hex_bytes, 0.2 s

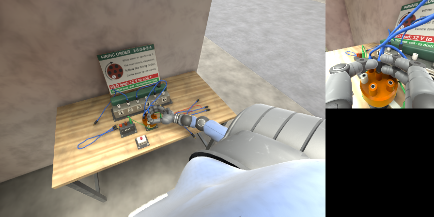R -97 765 602, -94 12 33, 34 7 94, 7, tips 0 -17 158, 15 10 160, -15 15 159. Base. Head -38 50. Camera 899, 0 77 64, 100 0 0

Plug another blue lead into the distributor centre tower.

8227F98077FF8347CCD9D8007CA80980084A7FC800823803800800800800800
